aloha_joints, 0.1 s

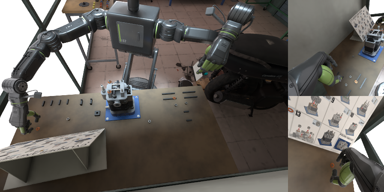R joints 87 36 -92 43 93 -48 2, 705 -333 823, 0 6 -100, 99 10 1, 15, tips 17 26 106, 17 68 108, 6 43 74, -10 41 66, -21 39 59. L joints 94 90 -47 108 107 -93 24, 352 393 1091, -1 -25 -97, -100 9 -2, 17, tips 15 -24 125, 15 -69 125, 6 -43 75, -10 -40 66, -21 -39 60. Torso joints 297. Base. Camera 822 246 1498, -54 -10 -83, -24 97 3
[1.639, 1.571, -0.827, 1.887, 1.861, -1.630, 0.427, 0.18, 0.015, -0.024, 0.125, 0.015, -0.069, 0.125, 0.006, -0.043, 0.075, -0.010, -0.040, 0.066, -0.021, -0.039, 0.060, 1.514, 0.624, -1.597, 0.752, 1.625, -0.842, 0.027, 0.16, 0.017, 0.026, 0.106, 0.017, 0.068, 0.108, 0.006, 0.043, 0.074, -0.010, 0.041, 0.066, -0.021, 0.039, 0.059, 0.297, 0.000, 0.000, 0.000]

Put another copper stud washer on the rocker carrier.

[1.638, 1.571, -0.827, 1.886, 1.861, -1.629, 0.427, 0.18, 0.014, -0.025, 0.124, 0.015, -0.069, 0.125, 0.006, -0.043, 0.075, -0.010, -0.040, 0.066, -0.022, -0.039, 0.059, 1.510, 0.614, -1.599, 0.740, 1.620, -0.838, 0.035, 0.16, 0.017, 0.026, 0.107, 0.017, 0.068, 0.108, 0.007, 0.043, 0.074, -0.010, 0.041, 0.065, -0.021, 0.039, 0.059, 0.297, 0.000, 0.000, 0.000]
